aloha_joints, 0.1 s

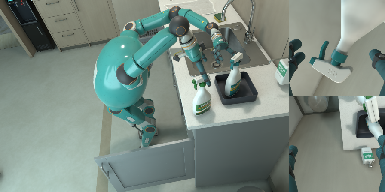R joints 38 136 12 68 -55 103 94, 411 -497 1296, 40 -6 -92, 8 100 -3, 126, tips 0 -75 146, 12 74 147, -12 74 147. L joints 129 29 -89 63 -16 24 56, 602 -257 1122, 16 -94 -29, 88 27 -39, 109, tips 0 63 146, 12 -64 147, -12 -61 146. Torso joints 402. Camera 226 -1185 1933, -8 68 -73, 98 -6 -17
[2.249, 0.502, -1.551, 1.096, -0.279, 0.427, 0.984, 0.86, 0.000, 0.063, 0.146, 0.012, -0.064, 0.147, -0.012, -0.061, 0.146, 0.660, 2.376, 0.214, 1.181, -0.968, 1.791, 1.635, 1.00, 0.000, -0.075, 0.146, 0.012, 0.074, 0.147, -0.012, 0.074, 0.147, 0.402]

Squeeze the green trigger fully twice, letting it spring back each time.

[2.269, 0.547, -1.587, 1.235, -0.195, 0.269, 1.154, 0.87, 0.000, 0.065, 0.145, 0.012, -0.064, 0.147, -0.012, -0.063, 0.146, 0.664, 2.375, 0.212, 1.184, -0.970, 1.792, 1.637, 1.00, 0.000, -0.075, 0.146, 0.012, 0.074, 0.147, -0.012, 0.074, 0.147, 0.402]
